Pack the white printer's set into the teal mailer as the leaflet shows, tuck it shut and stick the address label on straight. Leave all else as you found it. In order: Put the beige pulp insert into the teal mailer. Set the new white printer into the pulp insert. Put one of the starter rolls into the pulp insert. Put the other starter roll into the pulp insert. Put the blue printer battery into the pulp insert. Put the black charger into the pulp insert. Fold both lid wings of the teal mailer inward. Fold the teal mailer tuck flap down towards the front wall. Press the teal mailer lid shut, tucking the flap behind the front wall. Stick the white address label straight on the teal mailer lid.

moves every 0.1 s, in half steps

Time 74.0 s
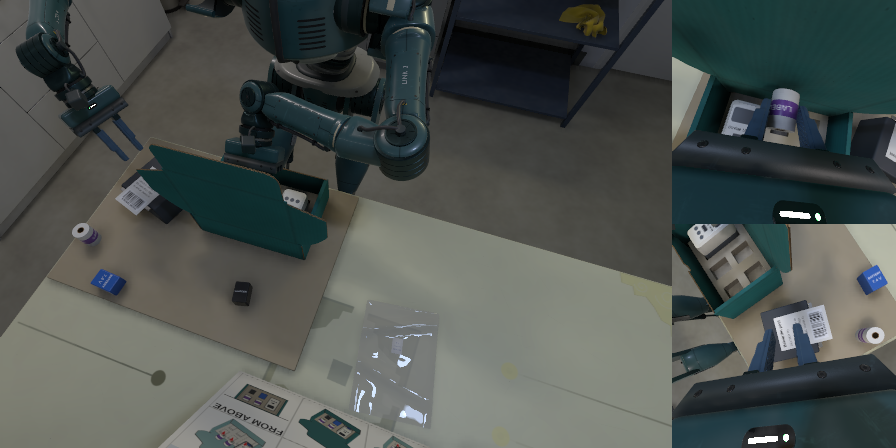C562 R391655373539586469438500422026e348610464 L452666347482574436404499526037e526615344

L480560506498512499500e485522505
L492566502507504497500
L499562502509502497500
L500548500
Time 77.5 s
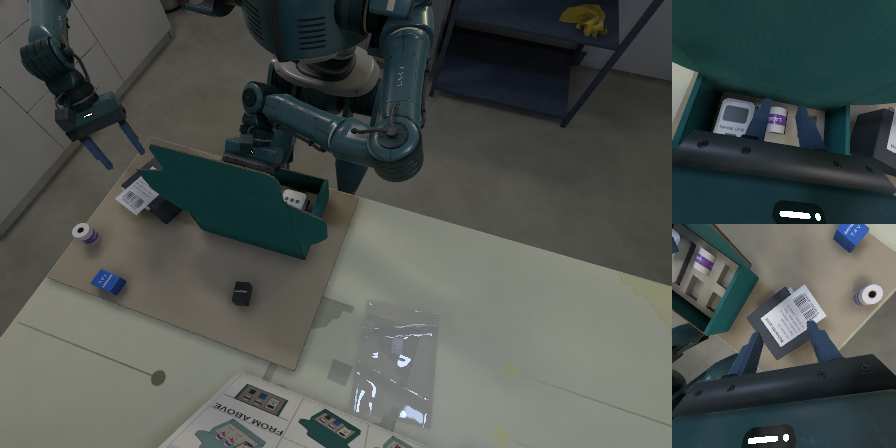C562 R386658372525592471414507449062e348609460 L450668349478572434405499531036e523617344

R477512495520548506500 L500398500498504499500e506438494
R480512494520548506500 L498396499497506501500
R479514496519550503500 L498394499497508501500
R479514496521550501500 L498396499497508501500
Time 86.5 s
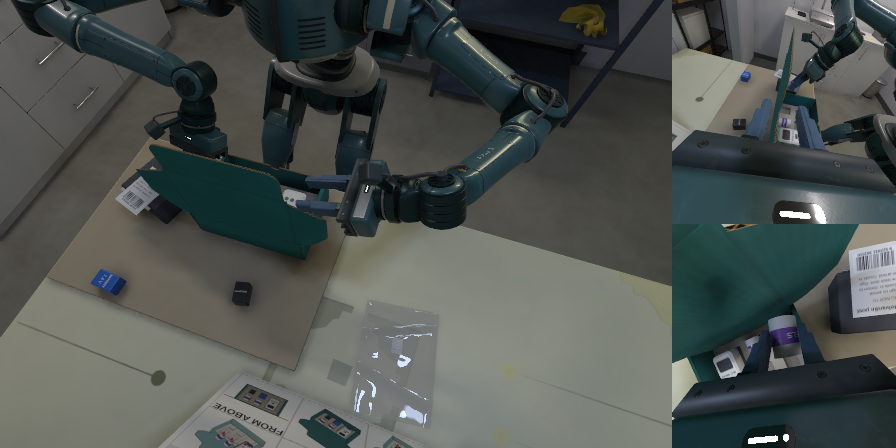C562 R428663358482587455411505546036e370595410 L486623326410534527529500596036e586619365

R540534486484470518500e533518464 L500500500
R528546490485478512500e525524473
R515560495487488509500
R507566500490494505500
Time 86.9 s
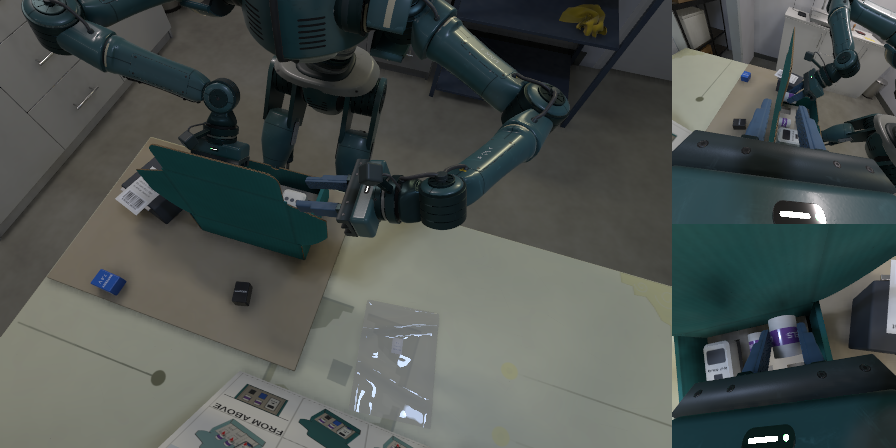C562 R435672356482580442404500530036e376601403 L486623326410534527529500596036e586618365

R502562501491498503500
R499548502492500502500
R500526500
R500508500
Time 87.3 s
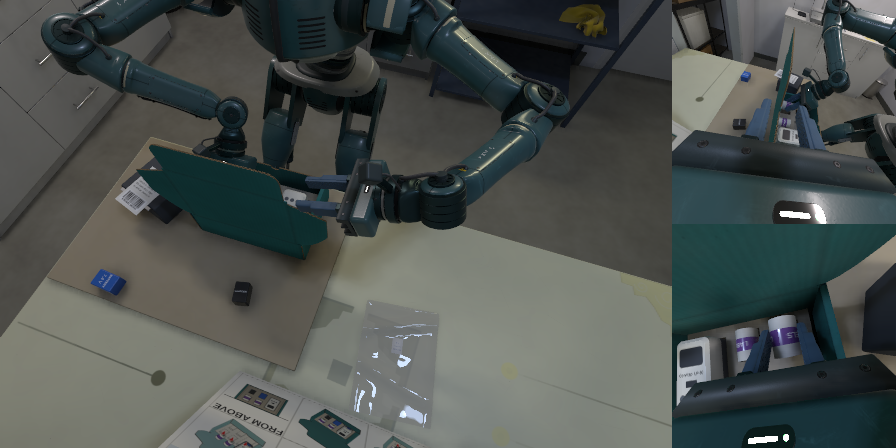C562 R435683356482576438404500529036e377609402 L486623326410534527529500596036e586618365

hold
hold
R497504498502500501500
R495506497
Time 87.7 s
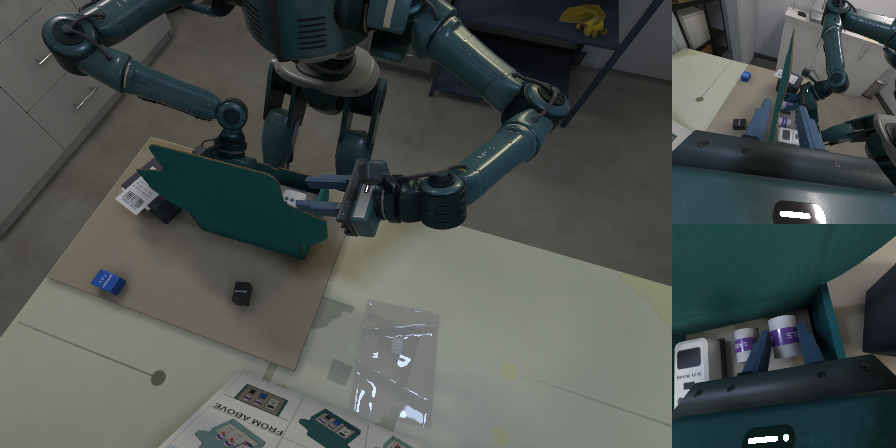C562 R435683356481576438404500529036e377609402 L486623326410534527529500596036e586618365

R495508497503500499500
R496508495503502499500
R498508496
R500506500
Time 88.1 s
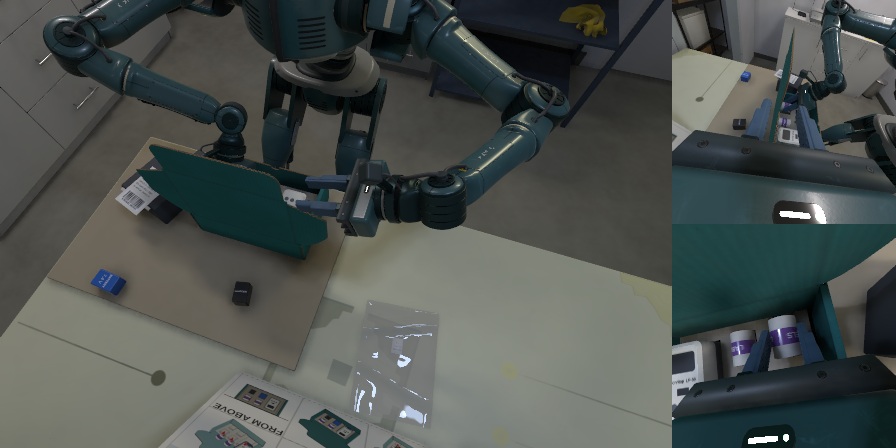C562 R434685355481577440404500529036e377610402 L486623326410534527529500596036e586618365

R501506503
R501506506
R501506503503500499500
R500506500506500499500e501494498
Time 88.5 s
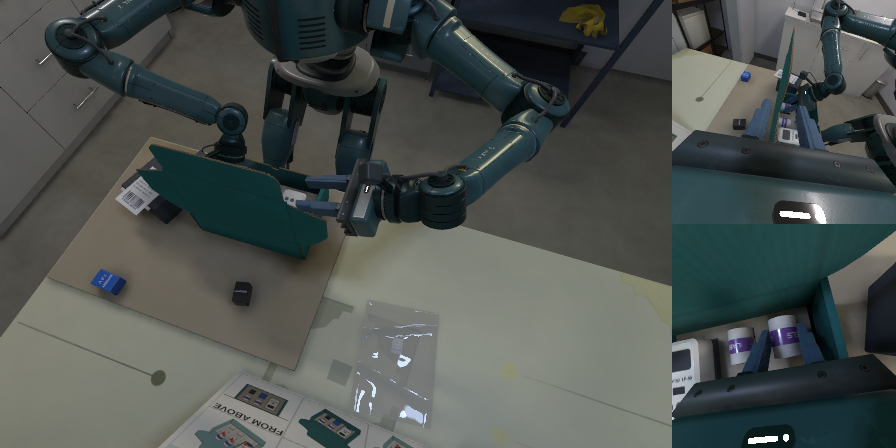C562 R434686355481578441404499529036e377611402 L486623326410534527529500596036e586618365

R498510499508500498500e501492498
R499512497509500497500
R499512497509500497500
R499510497508500498511
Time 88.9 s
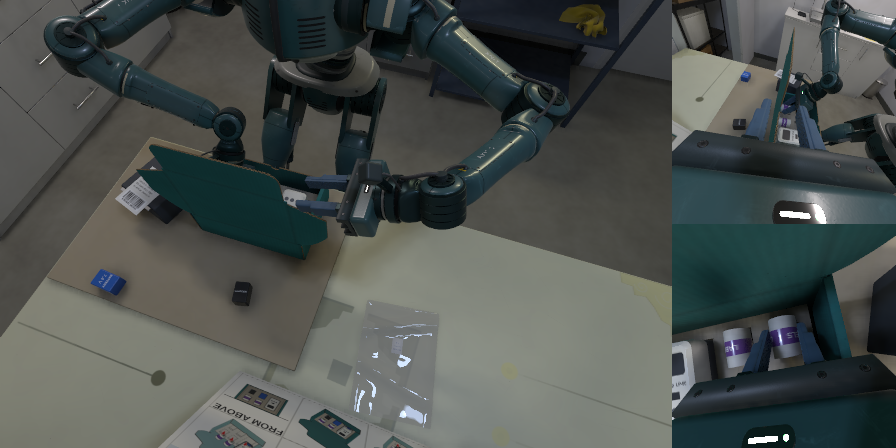C562 R434689355483582445404499529036e377610401 L486623326410534527529500596036e586618365

hold
R500502500
hold
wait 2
R500478500
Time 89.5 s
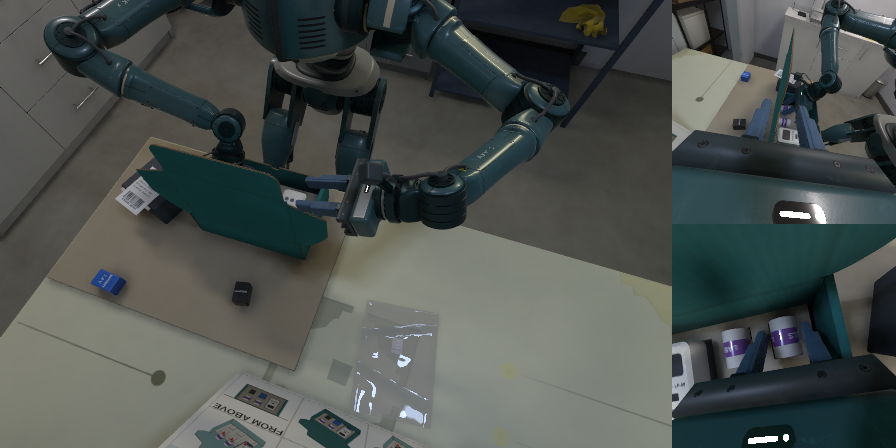C562 R434689355483583447404499529047e377610401 L486623326410534527529500596036e586618365

R500450500
R498424499e486448510
R492416502501500498531e481442519
R474428507e467450533
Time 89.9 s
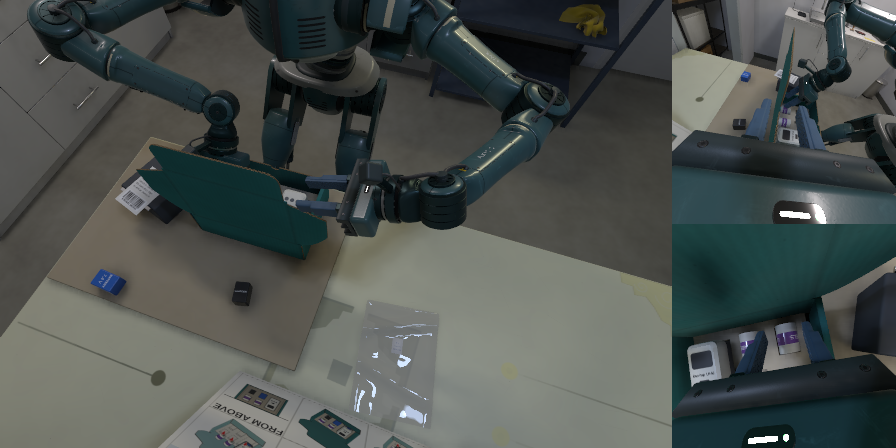C562 R434677355483583447404499529049e375601404 L486623326410534527529500596036e586618365

R451450514e458464547
R425474521e443478566
R406492525502502501500e435490582
R397500527e434498595
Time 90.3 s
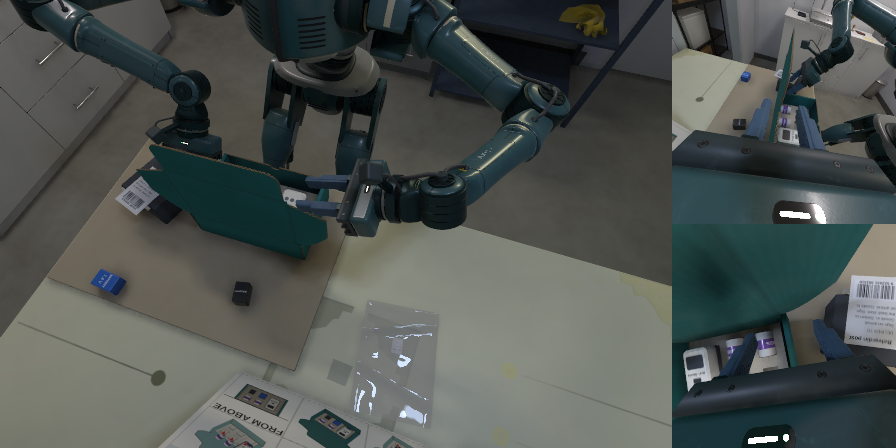C562 R418668359483584448405499530078e363596418 L486623326410534527529500596036e586618365

R396500528501502498500e444502602
R396500528501502498500e451502606
R396502528503502499500e462506604
R398502525e472510599
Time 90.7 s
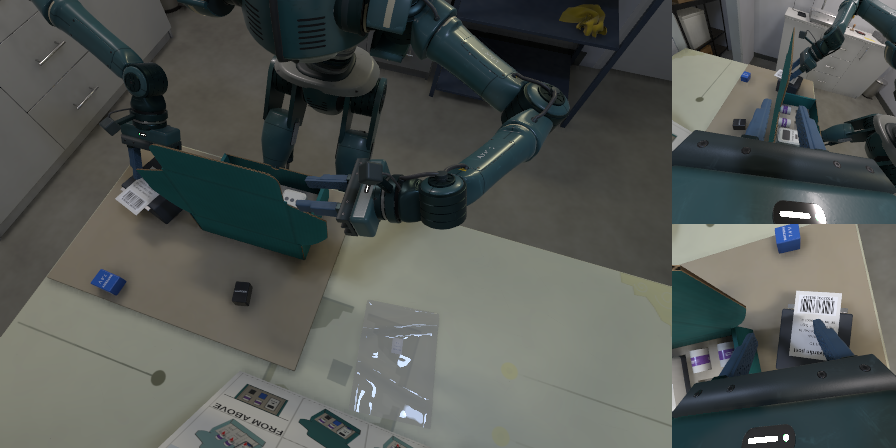C562 R398668364483584449405500531078e352596441 L486623326410534527529500596036e586618365

R404500516502504501500e479512584
R418500502e490508553
R434504484e496502524
R453506458501502498500e504498483
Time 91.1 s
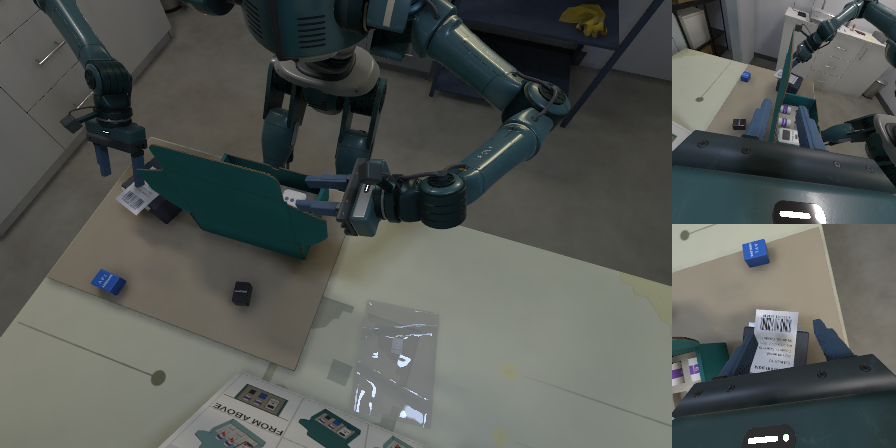C562 R378669365482585450405500533078e349598454 L486623327410534527529500596036e586618365

R469506437e509492453
R485506419503502499500
R497508405
R503508395500502500500
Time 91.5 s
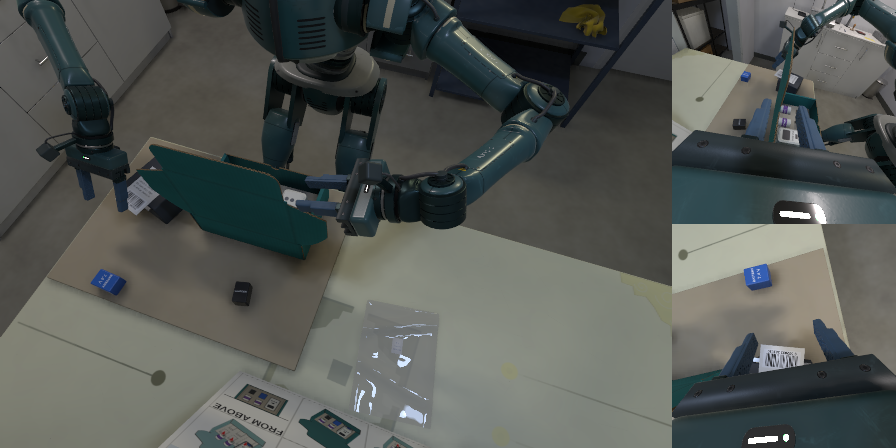C562 R374670349483586452406500534078e352597439 L486623326410534527529500596036e586618365

R505510396500504500500
R505510396e545504408
R504508398501502498500
R504506412
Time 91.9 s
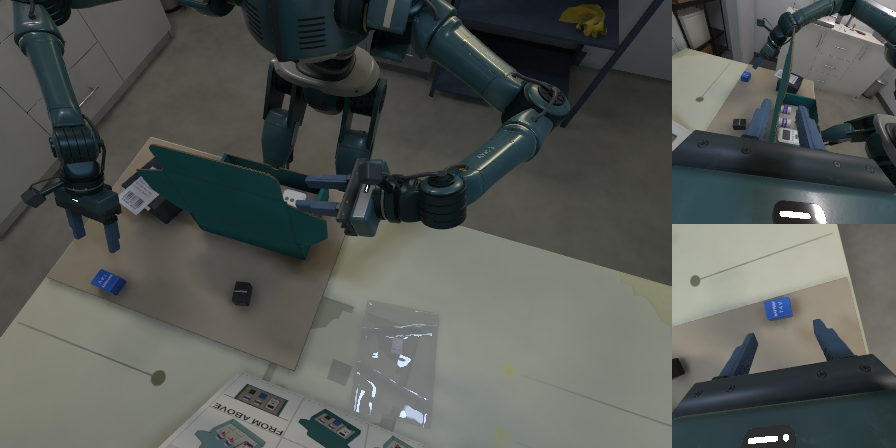C562 R375672326482586453407500536078e362598419 L486623326410534527529500596036e586618365

R505506434502502501500
R501504465
R500502488
hold
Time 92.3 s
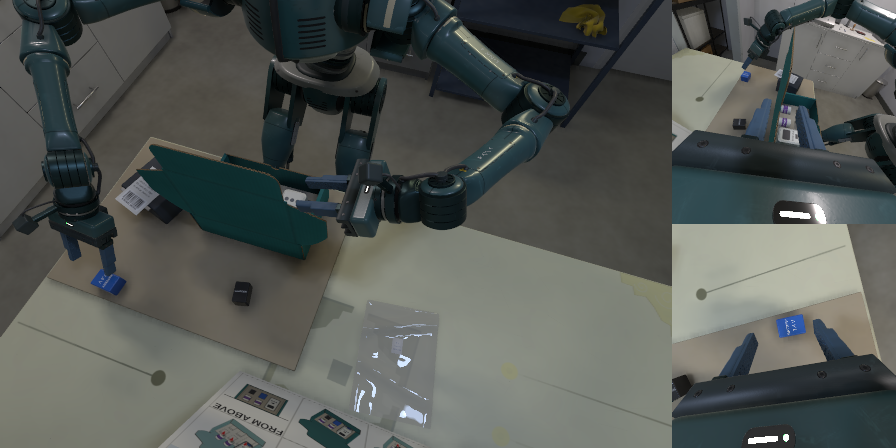C562 R375673317482587454407500536078e367601411 L486623326410534527529500596036e586618365

hold
R496518500
R492538502
R490556501
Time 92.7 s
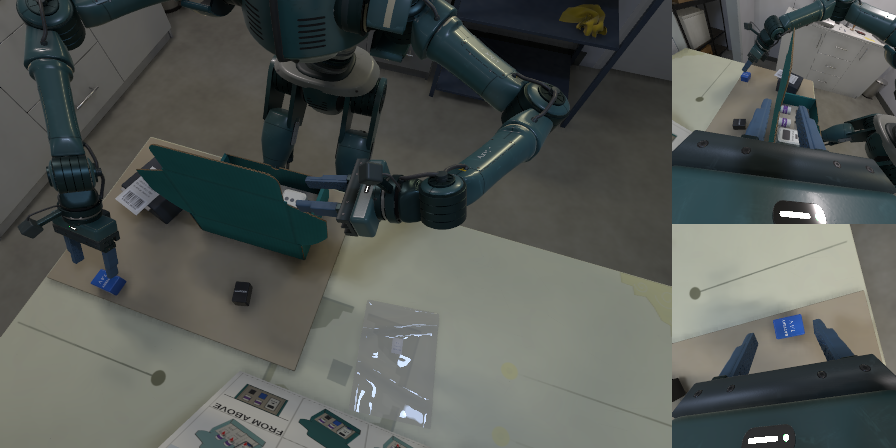C562 R374679317482587454407500537078e367603411 L486623326410534527529500596036e586618365

R489560498
R490554494
R492544490
R495532490
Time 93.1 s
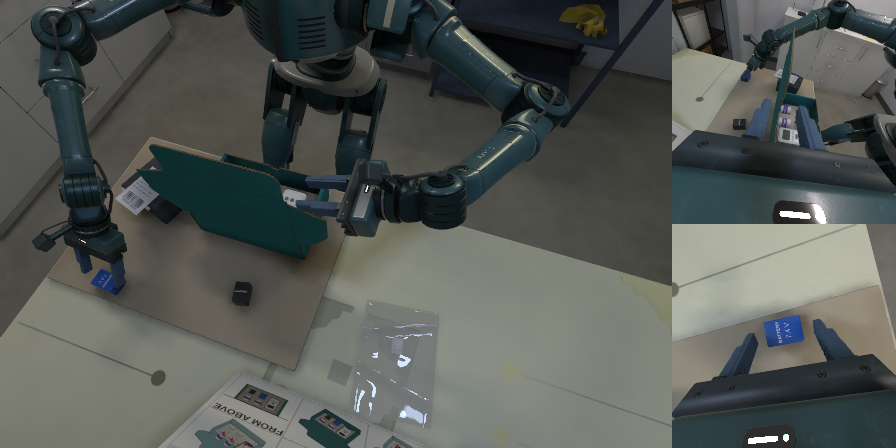C562 R372690315482587454407500536078e370610409 L486623326410534527529500596036e586618365

R497524491
R498514496
hold
hold
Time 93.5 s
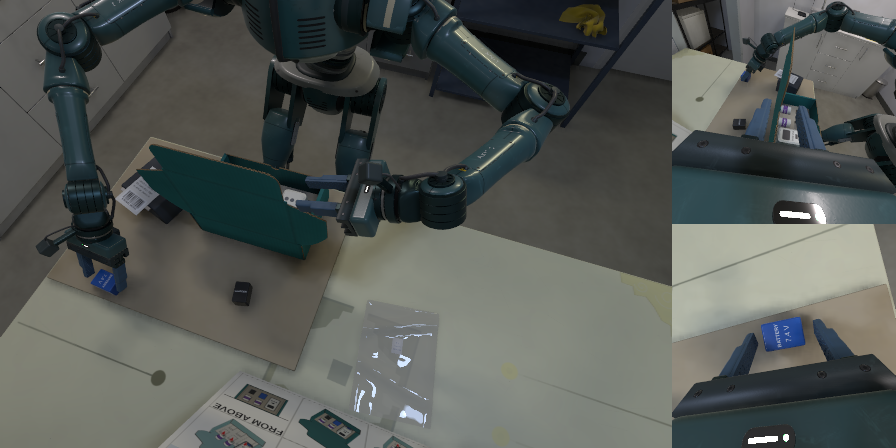C562 R372692314482587454407500536078e371613408 L486623326410534527529500596036e586618365

R500498500500502500464
hold
hold
hold
